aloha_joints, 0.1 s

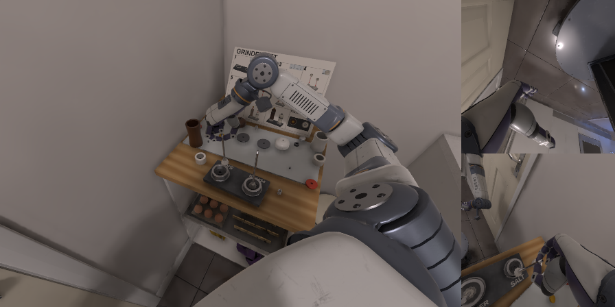R joints 34 62 -16 117 92 -84 -21, 457 -273 1030, -1 0 -100, 50 87 0, 0, tips 17 36 106, 19 52 108, 7 44 65, -10 42 59, -21 40 53. L joints 20 33 -83 81 58 -92 70, 118 216 583, -98 3 -21, -20 -46 87, 96, tips 15 12 123, 21 -106 124, 4 -106 125, -13 -107 122, -28 -104 102. Torso joints 701. Base. Head -37 47. Camera 114 -48 1413, 55 -41 -73, -60 -80 0
[0.342, 0.582, -1.442, 1.405, 1.012, -1.606, 1.221, 1.00, 0.015, 0.012, 0.123, 0.021, -0.106, 0.124, 0.004, -0.106, 0.125, -0.013, -0.107, 0.122, -0.028, -0.104, 0.102, 0.601, 1.082, -0.286, 2.043, 1.600, -1.471, -0.363, 0.00, 0.017, 0.036, 0.106, 0.019, 0.052, 0.108, 0.007, 0.044, 0.065, -0.010, 0.042, 0.059, -0.021, 0.040, 0.053, 0.701, 0.000, 0.000, 0.000, -0.645, 0.820]

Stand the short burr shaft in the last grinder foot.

[0.342, 0.583, -1.442, 1.406, 1.012, -1.605, 1.222, 1.00, 0.015, 0.012, 0.123, 0.021, -0.106, 0.124, 0.004, -0.106, 0.125, -0.013, -0.107, 0.122, -0.028, -0.104, 0.102, 0.630, 1.044, -0.320, 2.056, 1.565, -1.473, -0.326, 0.00, 0.018, 0.040, 0.104, 0.020, 0.049, 0.106, 0.007, 0.045, 0.066, -0.010, 0.042, 0.058, -0.021, 0.040, 0.053, 0.701, 0.000, 0.000, 0.000, -0.645, 0.820]
